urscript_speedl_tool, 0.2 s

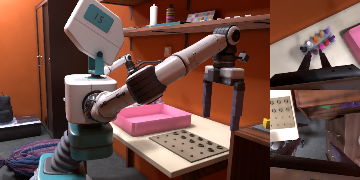R 271 216 721, 0 100 0, 30 0 -95, 128. L 47 309 1834, 42 91 9, 22 0 -98, 35. Base. Camera 463, 0 17 98, 100 -2 0

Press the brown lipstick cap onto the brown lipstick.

speedl(in_tool([0.000, 0.000, 0.000, 0.00, 0.00, 0.00]), a=5) # right
rq_move(0) # right
speedl(in_tool([-0.062, 0.000, -0.182, 0.00, 0.00, 0.00]), a=5) # left
rq_move(186) # left
set_base([0.000, 0.000, 0.00])
